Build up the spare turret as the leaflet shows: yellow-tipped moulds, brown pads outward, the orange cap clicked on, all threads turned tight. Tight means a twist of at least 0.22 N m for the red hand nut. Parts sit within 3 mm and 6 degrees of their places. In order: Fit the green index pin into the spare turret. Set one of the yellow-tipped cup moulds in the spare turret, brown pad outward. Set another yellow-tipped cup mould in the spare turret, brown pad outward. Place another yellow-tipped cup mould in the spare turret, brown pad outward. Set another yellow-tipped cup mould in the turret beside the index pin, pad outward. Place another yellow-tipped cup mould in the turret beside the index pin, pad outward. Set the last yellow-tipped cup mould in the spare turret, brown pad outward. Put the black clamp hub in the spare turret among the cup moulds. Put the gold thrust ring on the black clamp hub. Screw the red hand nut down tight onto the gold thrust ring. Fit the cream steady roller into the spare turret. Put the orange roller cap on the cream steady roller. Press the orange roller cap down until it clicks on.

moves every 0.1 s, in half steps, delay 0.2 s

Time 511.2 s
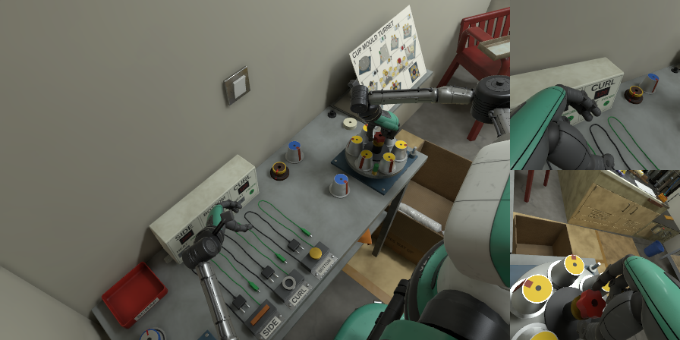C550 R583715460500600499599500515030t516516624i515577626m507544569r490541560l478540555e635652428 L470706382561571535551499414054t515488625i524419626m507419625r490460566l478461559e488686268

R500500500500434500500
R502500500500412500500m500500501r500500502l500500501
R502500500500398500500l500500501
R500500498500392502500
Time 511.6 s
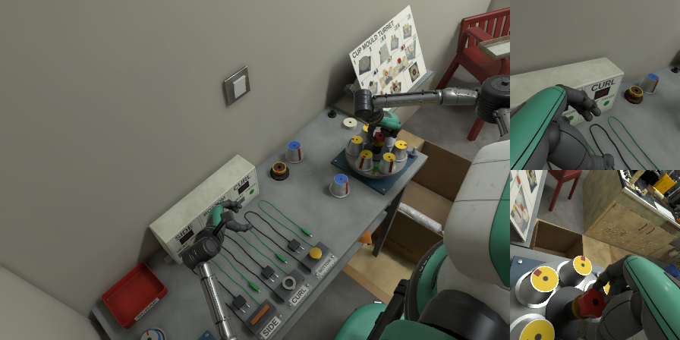C550 R583715460500600499591500542029t515516624i515577626m507543573r490540565l479539558e640651427 L470706382561571535551499414054t515488625i524419626m507419625r490460566l478461559e488686268

R500498498500390502500
R500498500500388502500
R500500500500388502500
R500500500500390502500e576488442
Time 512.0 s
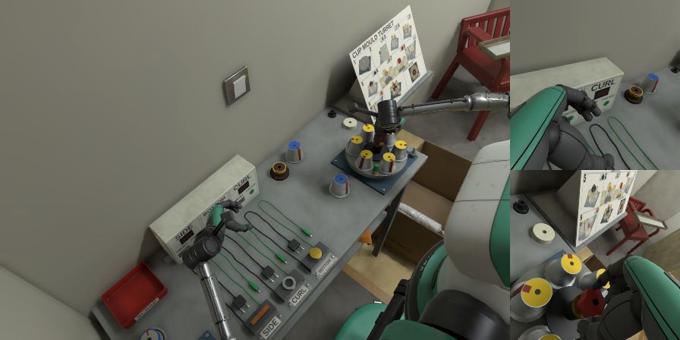C550 R583715460500600499536501593028t515517624i515577626m507544574r490540566l478539559e656649420 L470706382561571535551499414054t515488625i524419626m507419625r490460566l478461559e488686268

R500500500500392502500
R500498500500400504500e537478461
R502498502500412504500
R502498502498422502500
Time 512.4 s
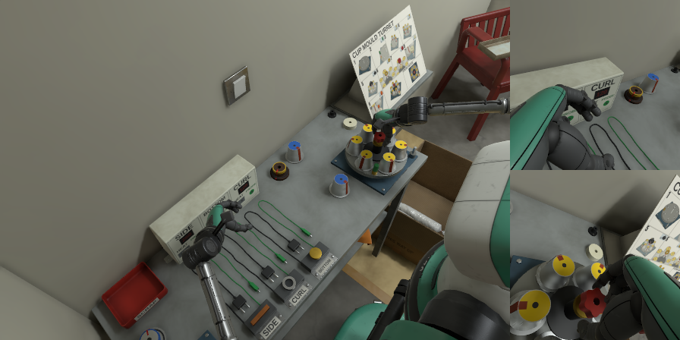C550 R583715460502600499458502591028t515517624i515577626m507544574r490540566l478539559e671647409 L470706382561571535551499414054t515488625i524419626m507419625r490460566l478461559e488686268

R498498502498426502500
R500500502500426502500
R500498502500426502500
R500498500500420502500
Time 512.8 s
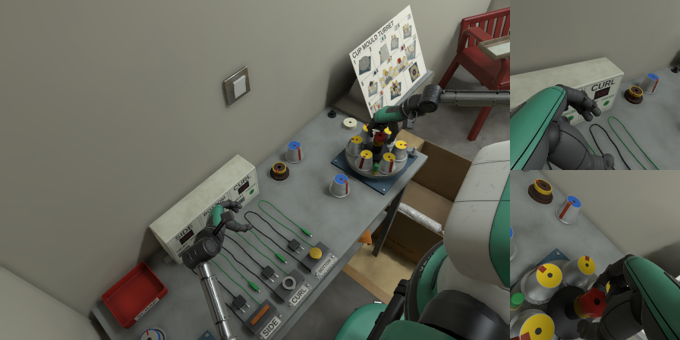C550 R583715460501600499414502552028t515517624i515577626m507544574r490540566l478539559e673643406 L470706382561571535551499414054t515488625i524419626m507419625r490460566l478461559e488686268

R498498500500408502500
R498498500500398502500
R498498500500392502500
R498498500500390502500
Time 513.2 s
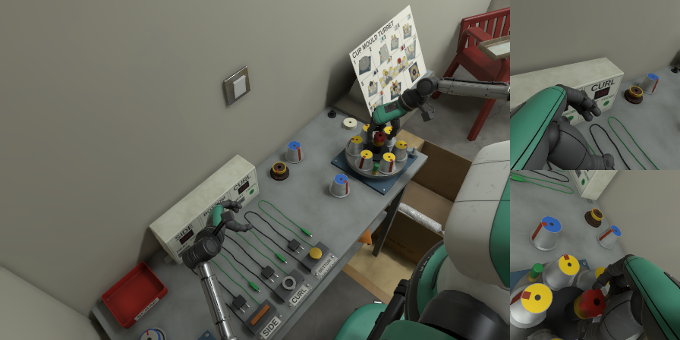C550 R584715460501600500400501496028t515517624i515577626m507544574r490540566l478539559e668646412 L470706382561571535551499414054t515488625i524419626m507419625r490460566l478461559e488686268

R500500500500388500500
R500500500500388500500t500504500i500495500e403514547
R500500500500388498500t500505500i500494500
R500498500502394498500t500505500i500494500
